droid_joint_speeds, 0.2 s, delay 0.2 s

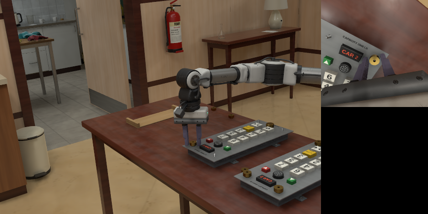R joints 45 94 -85 61 -89 97 139, 869 -170 49, -1 1 -100, 83 -56 -1, 32. Torso joints 572. Base. Camera 1336 1007 585, -28 -91 -30, -95 32 -8

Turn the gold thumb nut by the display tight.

[0.00, 0.00, 0.00, -0.01, 0.02, -0.01, -2.19, 0.71, 0.000, 0.000, 0.000, 0.00]
